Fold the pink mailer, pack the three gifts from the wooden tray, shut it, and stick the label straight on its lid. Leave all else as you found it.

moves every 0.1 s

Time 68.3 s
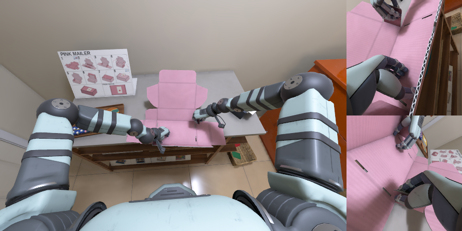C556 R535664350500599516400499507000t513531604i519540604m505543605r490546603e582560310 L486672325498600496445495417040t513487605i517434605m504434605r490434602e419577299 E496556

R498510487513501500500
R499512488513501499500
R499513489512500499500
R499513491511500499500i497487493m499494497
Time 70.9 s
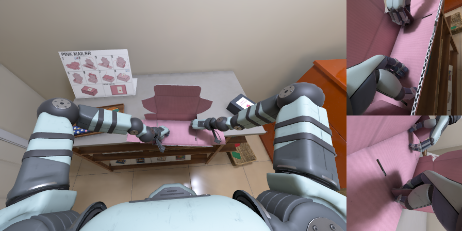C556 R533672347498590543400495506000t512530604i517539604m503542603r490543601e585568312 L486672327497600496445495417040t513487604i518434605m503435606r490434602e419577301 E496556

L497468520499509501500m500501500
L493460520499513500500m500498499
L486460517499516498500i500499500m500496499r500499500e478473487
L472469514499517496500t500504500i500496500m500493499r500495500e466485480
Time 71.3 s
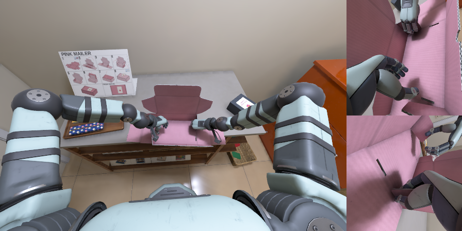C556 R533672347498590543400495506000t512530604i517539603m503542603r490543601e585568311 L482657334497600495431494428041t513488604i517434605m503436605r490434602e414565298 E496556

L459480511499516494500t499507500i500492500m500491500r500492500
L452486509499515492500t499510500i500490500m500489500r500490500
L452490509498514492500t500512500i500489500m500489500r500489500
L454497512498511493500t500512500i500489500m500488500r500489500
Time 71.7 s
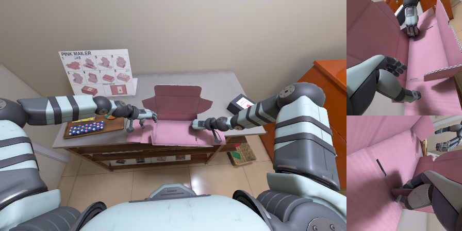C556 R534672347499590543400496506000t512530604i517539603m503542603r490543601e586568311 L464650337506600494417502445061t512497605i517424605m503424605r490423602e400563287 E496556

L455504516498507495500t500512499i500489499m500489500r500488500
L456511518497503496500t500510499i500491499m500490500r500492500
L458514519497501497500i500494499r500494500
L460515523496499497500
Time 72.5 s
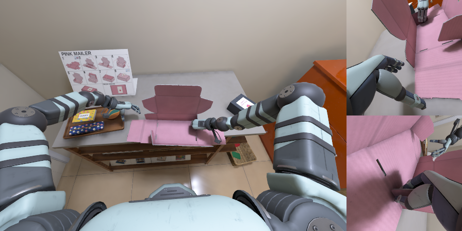C556 R534672347499590543400496506000t512530604i517539603m503542603r490543601e586568311 L438658355518597482417505445081t513511603i518411604m503411605r489410603e405576292 E496556

L536515500498497501500
L527514478505499504500e486497490
L514512464511499507500
L513511459515499509500
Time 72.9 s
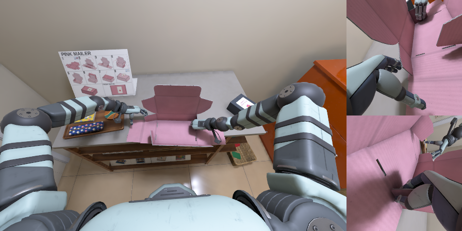C556 R533672347498590543400496506000t512530604i517539603m503542603r490543601e585568311 L448663351515598484418504443081t513511603i517411604m503411605r489410603e402576290 E496556

L523511460515499510500
L536510470513500509500
L544509481510500507500i501501500
L544510495507500505500i502500500
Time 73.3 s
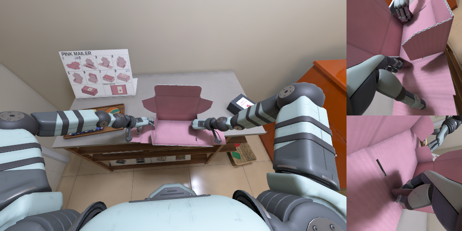C556 R534672347499590543400496506000t512530604i517539603m503542603r490543601e586568311 L461668337501600506418504443081t513511603i517412605m503411605r489410603e400575288 E496556

L538509506504500503500
L528508511503500502500i501499500
L517506510
L508504506i499500500
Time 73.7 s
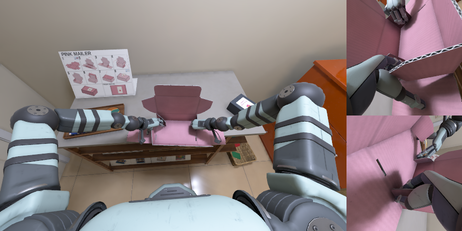C556 R533672347498590543400496506000t512530604i517539603m503542603r490543601e585568311 L472671339497599510418504443081t513511603i518411604m503411606r489410603e408578295 E496556

Lm501499499
Lr500499499
Lr500498499
hold
hold
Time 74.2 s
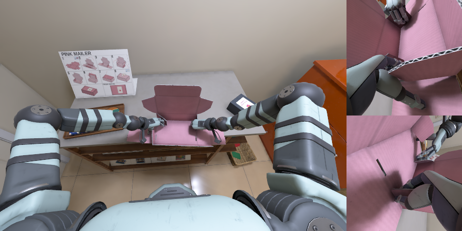C556 R533672347499590543400496506000t512530604i517539603m503542603r490543601e586568311 L473671340498599510418504443081t513511603i518411604m504410605r490411602e409578295 E496556

L501501503m499500501e499504499
L500501504r500498499
hold
Lr499498499
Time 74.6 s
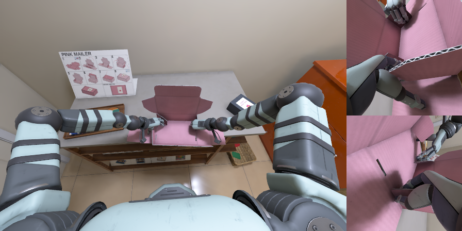C556 R533672347499590543400496506000t512530604i517539603m503542603r490543601e586568311 L473672341498599511418504443081t513511603i518411604m503410606r490410602e408579295 E496556

Lr499498499
L501501502
Lr499498500
hold
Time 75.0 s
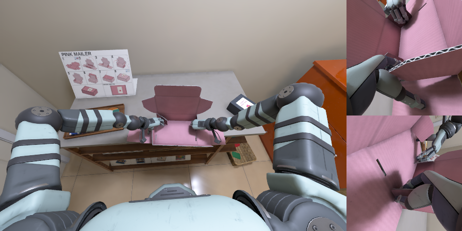C556 R533672347499590543400496506000t512530604i517539603m503542603r490543601e585568311 L473672341498599511418504443081t513511603i518411604m503410606r490409602e408579295 E496556

L498500500
L494499498499500499500
L486498495498500497500
L476496492497501495500
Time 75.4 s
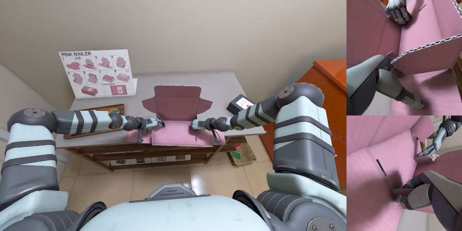C556 R533672347498590543400496506000t512530604i517539603m503542603r490543601e585568311 L469671338500600509418506443081t513511603i518411604m503411606r489408602e405578293 E496556

L468496493497501494500r500501500
L463497499499500493500
L465499504500500494500
L472501506500500495500
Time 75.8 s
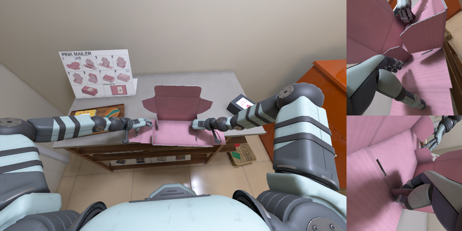C556 R534672347499590543400496506000t512530604i517539603m503542603r490543601e586568311 L455669337510599508419513443081t513511603i518411604m503411606r489410602e396578284 E496556

L482501506
L492501503500500499500
hold
hold
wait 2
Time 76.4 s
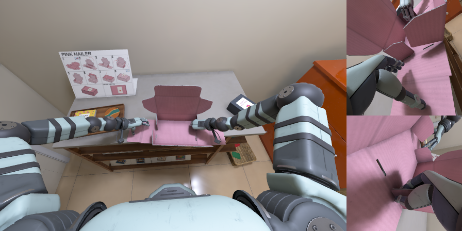C556 R533672347499590543400496506000t512530604i517539603m503542603r490543601e586568311 L451669338512599509419514443081t513511603i518411604m503411606r489410602e393578282 E496556

hold
L502501502
hold
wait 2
L497497502499503500500
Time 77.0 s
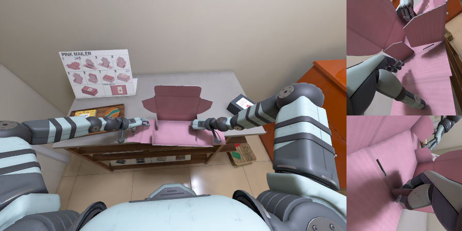C556 R533672347499590543400496506000t512530604i517539603m503542603r490543601e586568311 L452669338512599509419514443081t513511603i518411604m503411606r489410602e394578282 E496556

L493491504498506499500
L486483507497511499500e497491499
L481477508496515498500
L478471512494516498500
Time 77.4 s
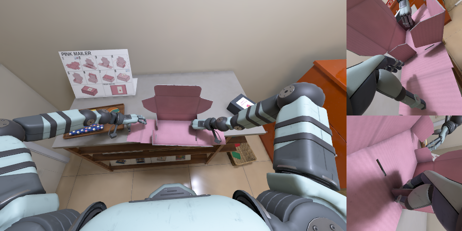C556 R533672347499590543400496506000t512530604i517539603m503542603r490543601e586568311 L447664339514599504413514453081t513511603i518411604m503411606r489410602e393574281 E496556

L479469515492514498500
L488469520488505498500
L496471524485495498500
L502473527484489498500
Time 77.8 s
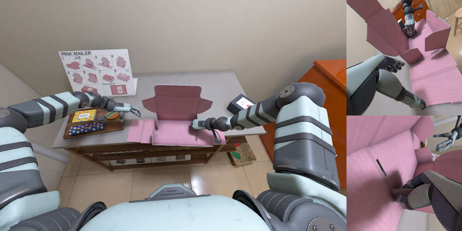C556 R534672347499590543400496506000t512530604i517539603m503542603r490543601e586568311 L440649346518597487409512460081t513511603i517411604m503411606r489410602e398568286 E496556

L504477525485488498500
L514481522487489499500
L522487515490492499500
L524496501497500499500
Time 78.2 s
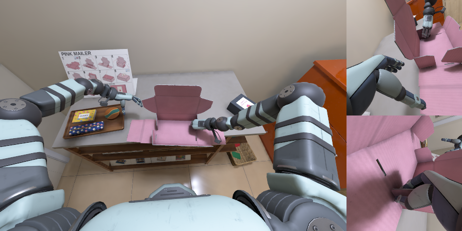C556 R534672347499590543400496506000t512530604i517539603m503542603r490543601e586568311 L443641354523594474416506447081t513511603i517411604m503411606r489410602e405568292 E496556

L519504486503507498500
L511509478508512498500
L506510476511514497500
L508510479511516499500
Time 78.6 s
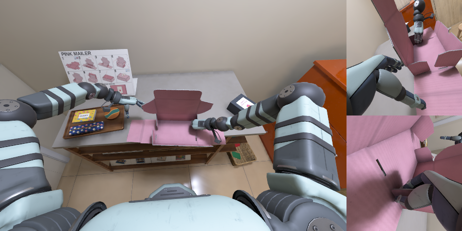C556 R533672347499590543400496506000t512530604i517539603m503542603r490543601e586568311 L450643347523595478410512459081t513511603i516411604m503411606r489410602e402567289 E496556

L514507482510516500500i502500500
L525500484510514501500e500493499
L533492486510510501500i503500500e498491497
L537483492510502500500
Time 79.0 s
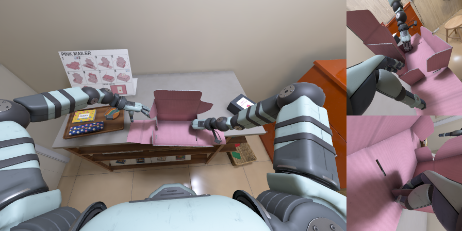C556 R533672347499590543400496506000t512530604i517539603m503542603r490543601e586568311 L458644340519598489404516478081t513511603i517414605m503411606r489410602e401564288 E496556

L536477501508494499500i503496499
L532479511507487497500i500497499m501498499
L529484519506484496500
L524493522504484496500m501497498
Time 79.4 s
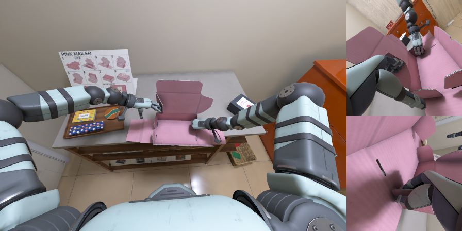C556 R534672347499590543400496506000t512530604i517539603m503542603r490543601e586568311 L471636344522597502408522466081t513511603i518411604m503411605r490413603e400562287 E496556

L520499522503486497500m500498499r500496499
L514502517502489498500m500499500r500495499
L509502511501493498500m500500501r499494498
L505501507501497499500r499493498
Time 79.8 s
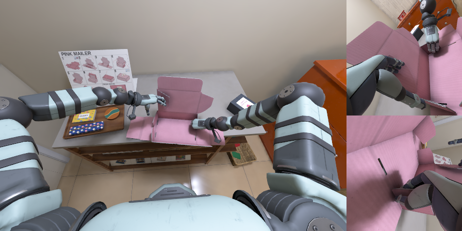C556 R533672347499590544400496506000t512531604i517540604m503542603r490543601e586568311 L477635350524597509415525453081t513511603i518411604m503409605r491414603e403564289 E496556

Lm500501500
Lr498493498
hold
hold
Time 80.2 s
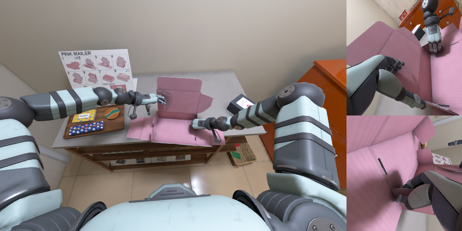C556 R533672347499590544400496506000t512531604i517540604m503542603r490543601e586568311 L477635351525596510416526452081t513511603i518411604m503410605r490410602e403564290 E496556

hold
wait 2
Lr498495499
hold
Lr498496499
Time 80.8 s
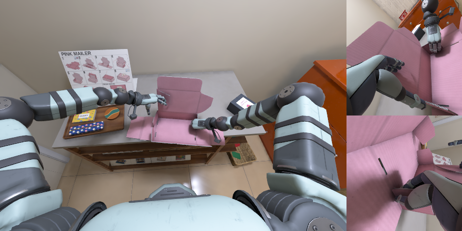C556 R533672347499590544400496506000t512531604i517540604m503542603r490543601e586568311 L477635351525596510416526452081t513511603i518411604m503410605r489409602e403564290 E496556

hold
L501501501
L498501500499502501500
L495501498499506501500
L491500496498511502500r499497499
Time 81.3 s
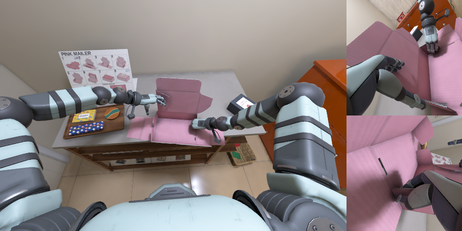C556 R533672347498590544400495506000t512531604i517540604m503542603r490543601e586568311 L476636350524597508413525457081t513511603i518411604m503410605r489407602e403564290 E496556

L486500493497515503500r499499499
L480503490496518504500
L474509486495518504500r499501500
L470515485494513504500
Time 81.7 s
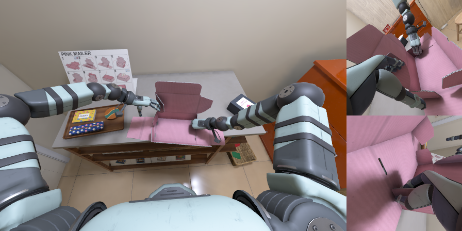C556 R533672347498590544400495506000t512531604i517540604m503542603r490543601e586568311 L466637345521598497404519478081t513511603i518411604m503410605r488408601e403562289 E496556

L469519486494506505500r500501500
L478516493495496506500r501502501
L488511501496487506500e493503495
L494507505497482506500
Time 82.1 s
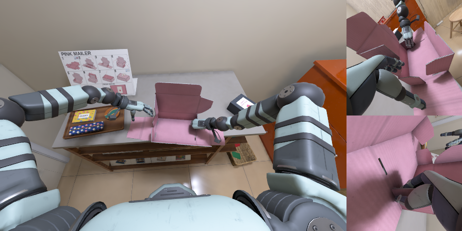C556 R533672347498590544400495506000t512531604i517540604m503542603r490543601e586568311 L458643342514599492406511468081t513511603i518411604m503410605r489409602e401562287 E496556

L494507506497480506500
L495506507498480505500
L495507507498481505500
L494507506498481506500
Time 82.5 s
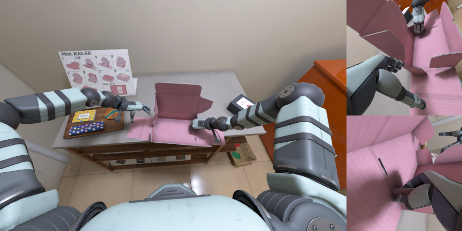C556 R533672347498590544400495506000t512531604i517540604m503542603r490543601e586568311 L455646344510599492416504446081t513511603i518411604m503410605r489410602e399562286 E496556

L494507506497481506500
L494507507497481505500
L495507507498481505500
L495507506498481506500
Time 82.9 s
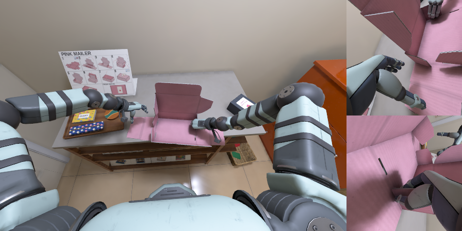C556 R533672347498590544400495506000t512531604i517540604m503542603r490543601e586568311 L452648346505599490434495425081t513511603i518411604m503410605r489410602e399562286 E496556

L495507506498481506500
L495507507498481506500
L495507507497481505500e508502507
L494507507497481505500e509504508
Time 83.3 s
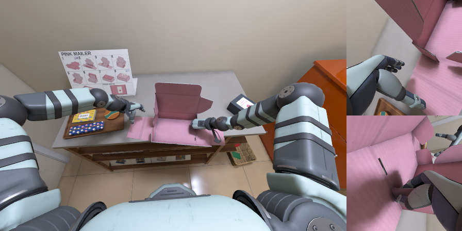C556 R533672347498590544400495506000t512531604i517540604m503542603r490543601e586568311 L449651349500599486461487409081t513511603i518411604m503410605r489410602e402561289 E496556

L494510507498481506500
L497519511498485505500
L499529515499489503500
L500535515499494502500
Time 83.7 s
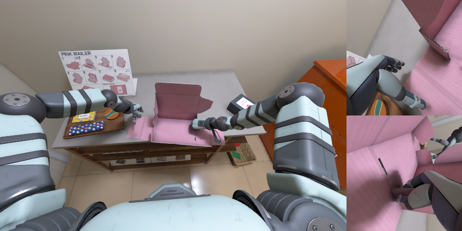C556 R533672347498590544400495506000t512531604i517540604m503542603r490543601e586568311 L447660353497599483480483403081t513511603i518411604m503410605r489410602e408565294 E496556

L501535512
L501527507
L501517503
L501508501
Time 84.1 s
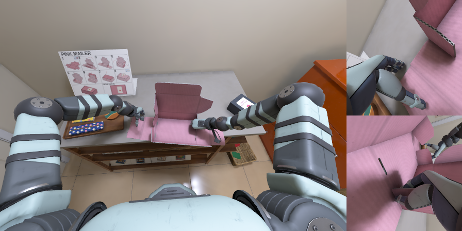C556 R533672347498590544400495506000t512531604i517540604m503542603r490543601e586568311 L447670355497599483481483403081t513511603i518411604m503410605r489410602e413572297 E496556

hold
hold
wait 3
L500499501
hold
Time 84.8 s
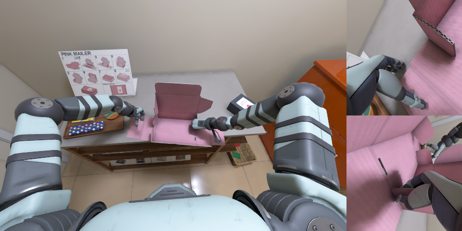C556 R533672347498590544400495506000t512531604i517540604m503542603r490543601e586568311 L447670355497599483481483403081t513511603i518411604m503410605r489410602e413573297 E496556

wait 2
L501501500
L501502500
L501503501
L501504501
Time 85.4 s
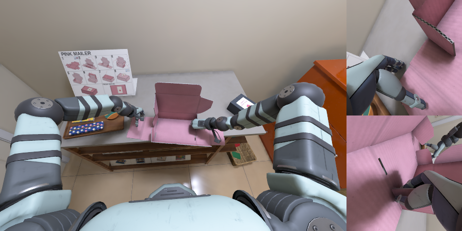C556 R533672347498590544400495506000t512531604i517540604m503542603r490543601e586568311 L447670355497599483481483403081t513511603i518411604m503410605r489410602e413573297 E496556

L501503501
L501503501
L501503501
hold
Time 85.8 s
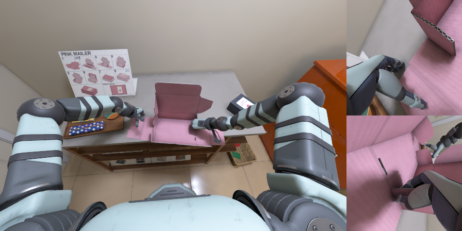C556 R533672347498590544400495506000t512531604i517540604m503542603r490543601e586568311 L447671356497599483481483403081t513511603i518411604m503411605r489410602e413574297 E496556

L501503500
hold
Lm500499501
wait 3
R504512498 L500503498
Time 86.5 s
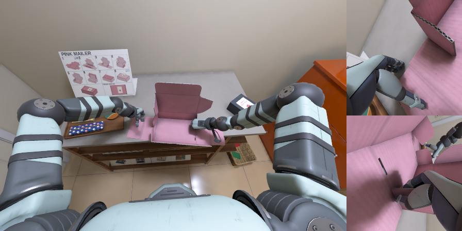C556 R533672347498590544400495506000t512531604i517540604m503542603r490543601e586568311 L447671356497599484481484403081t513511603i518411604m503411606r489410602e413574298 E496556

R504508499498499498500 L499503495499499500500
R502506499498497499500 L498503489499497500500
R500504499499495499500 L496503482498495500500
R499503500500494499500 L494503477498494500500
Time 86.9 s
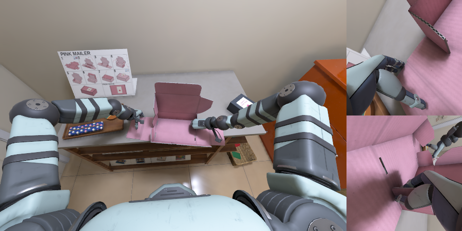C556 R533671346498590543400497501000t512531604i517541604m503542603r490543601e585567310 L446671350498599484486484402081t513511603i518411604m503406605r489410602e410573295 E496556

R497502500500493500500 L493503474498494500500
R496502500500494500500 L494503475498494500500m500505501
R495502500499494500500 L494503477498494500500m500506501
R496502500499495500500 L495503481498495500500m500507501
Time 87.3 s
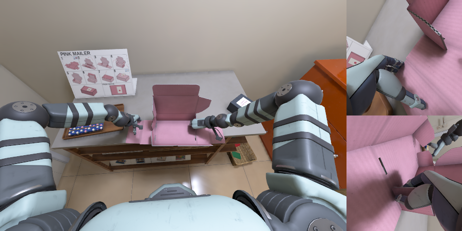C556 R532671346494591542400497493000t513532604i517541604m503542603r490543601e583566310 L444671342500599484494484401081t513511603i518410604m504407605r489410602e405571291 E496556

R497501500 L496503486m500507501
R498501499500498500500 L497503491i499501500m500507501
L498503494499499501500m500507501
hold
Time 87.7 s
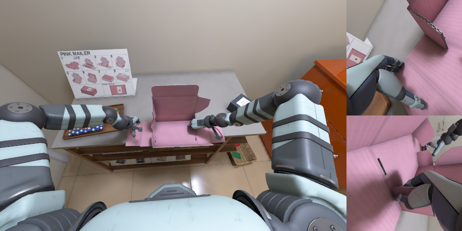C556 R531671346493590542401497490000t513532604i517542605m503542603r490543601e583566311 L444671339499599485496485401081t513511603i518412604m504411605r489410602e404571290 E496556

R500502499 Lm500505501
L499503497498500500500
Li499499500m499505502
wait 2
Ri499484492m501494498r500499500 Lm500504501
hold
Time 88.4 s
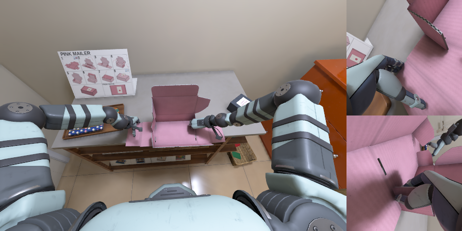C556 R531671347493590542401497490000t513532604i517542605m503543604r490543602e583567311 L444671339500599484496484401081t513511603i517411604m503411605r489410602e404571290 E496556

R500504499
R500507499t503524489r500497499
R500510499 Li501500500
R500512499t502525488i499486492m500495497
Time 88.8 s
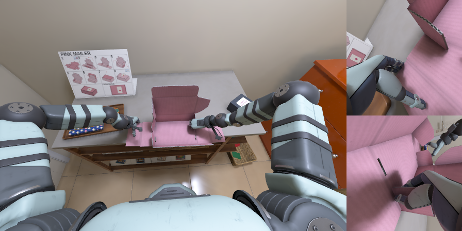C556 R531672347492590543401496490000t513531604i517540604m504541604r489542601e583567312 L444671340500599484496484401081t513511603i517411604m504411605r489410602e404571291 E496556

R501512499t503526487i499487493 Lm499504501
R502513499
R502513499
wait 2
L500495500
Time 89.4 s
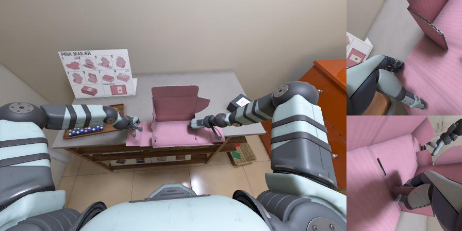C556 R530672348492590543401496490000t513531604i517540604m503541603r490541601e582568312 L444671340500599484496484401081t513511603i518410604m503411605r489410602e404571292 E496556

L499487499i500501500m499503501
L498476498501503499500
L498470495504507498500m500498499
L496478488508511496500i500499500m501497499
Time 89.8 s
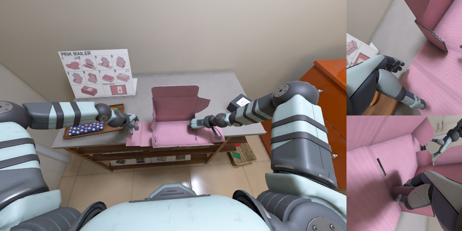C556 R531672348492590543401496490000t513531604i517540604m503541603r490541601e582568312 L443663339500599486491486401081t513511603i518412604m503413606r489410602e400566288 E496556

L496490483510513494500
L494498481511515494500
L495500481511516494500
L495500481511516494500
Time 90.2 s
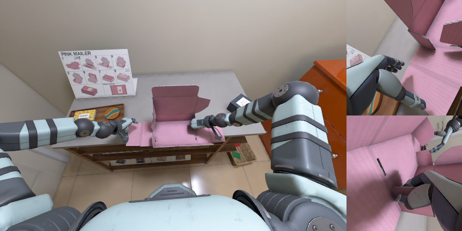C556 R531672348492590543401496491000t513531604i517540604m503541603r490541601e583568312 L442660330508600503468505405081t513511603i518411604m504411605r489410602e388568274 E496556

L496500481511515494500
L495499481512515494500
L495500481512516494500
L495499481511516494500
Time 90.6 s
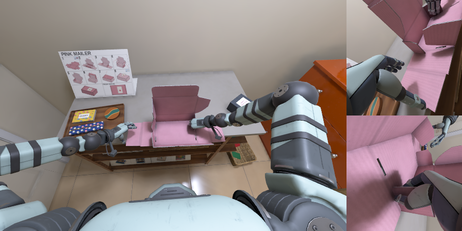C556 R531672348492590543401496491000t513531604i517540604m503541603r490541601e583568312 L440660323518597517449524417081t513511603i518411604m504411605r489410602e380574259 E496556

L495500481511516494500
L496500481511515494500
L496501481511515494500
L496505480512512493500
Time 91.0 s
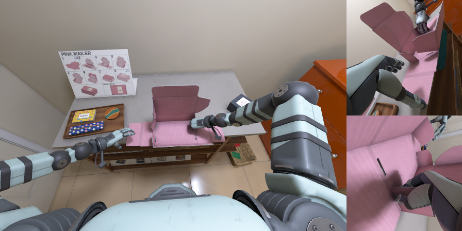C556 R531672348492590543401496491000t513531604i517540604m503541603r490541601e583568312 L439659315531591528436542435081t513511603i518411604m504411605r489410602e377577249 E496556

L496509478513507491500
L497515477513499490500
L498518478513493489500
L500521478512489488500
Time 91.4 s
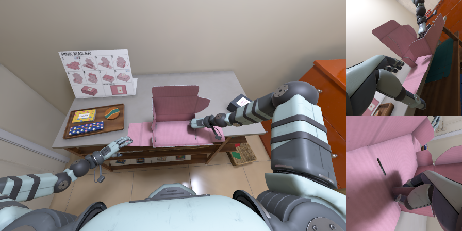C556 R531672348492590543401496491000t513531604i517540604m503541603r490541601e583568312 L438664307541581543442559443081t513511603i518411604m504411605r489410602e378585248 E496556

L500522479512488488500
L500525479511489489500
L500528480511489489500e524561494
L501536485508492492500e526559482
